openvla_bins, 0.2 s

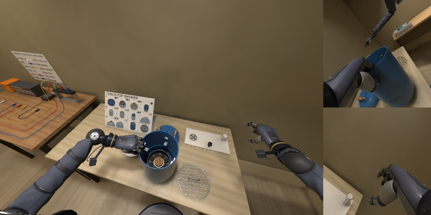R 482 137 590, 5 22 97, 8 -97 21, 42, tips 15 8 125, 15 86 125, 6 44 74, -10 40 66, -21 40 59. L -112 236 552, 45 66 60, -89 33 31, 0, tips 15 -40 122, 20 -53 124, 3 -50 124, -12 -55 120, -27 -67 108. Base. Head 6 43. Camera 761, 0 -74 -68

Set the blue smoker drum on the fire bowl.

128 128 128 128 128 128 112 128 128 128 128 128 128 128 128 128 128 128 128 128 128 128 127 128 128 129 128 128 0 126 154 142 128 115 133 127 120 132 128 125 129 128 126 128 128 128 128 128 128
